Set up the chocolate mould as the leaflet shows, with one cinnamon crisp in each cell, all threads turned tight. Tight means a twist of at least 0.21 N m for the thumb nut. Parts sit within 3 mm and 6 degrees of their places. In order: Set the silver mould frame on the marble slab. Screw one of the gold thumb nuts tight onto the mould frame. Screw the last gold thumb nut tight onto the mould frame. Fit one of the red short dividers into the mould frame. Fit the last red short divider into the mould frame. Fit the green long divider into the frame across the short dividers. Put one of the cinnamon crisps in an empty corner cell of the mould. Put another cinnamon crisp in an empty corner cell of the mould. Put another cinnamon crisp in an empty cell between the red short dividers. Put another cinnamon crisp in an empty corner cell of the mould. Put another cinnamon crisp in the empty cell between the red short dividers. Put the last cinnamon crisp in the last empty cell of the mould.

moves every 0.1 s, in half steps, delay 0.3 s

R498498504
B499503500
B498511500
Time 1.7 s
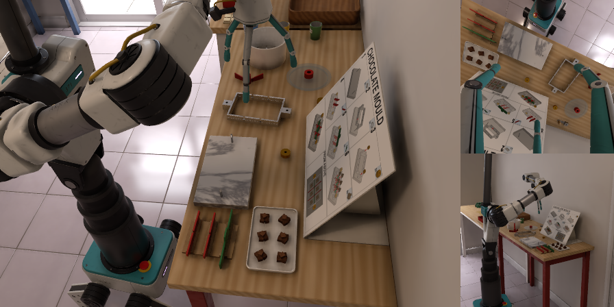C548 R502648449500600500526500596175t500404700i583548700m417548700e461589368

R498498504 B496523500
B493535499
B491546499
B490554500
B489559500
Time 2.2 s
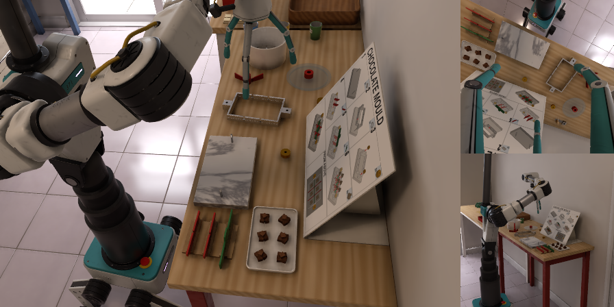C548 R502647456500600501526499596175t500404700i583548700m417548700e462589378

B488562499
B487564499
B487564499
B488562499
B489558500
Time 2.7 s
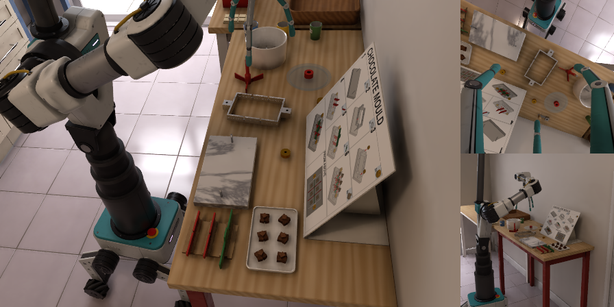C548 R505648490500600500527500596175t500404700i583548700m417548700e464589410

B490552500
B492544500
B494535499
B495524500
B497512500
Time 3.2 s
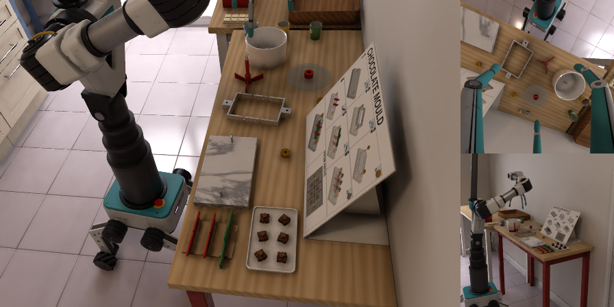C548 R508648521500600500527500596175t500404700i583548700m417548700e466589438

hold
hold
hold
hold
hold
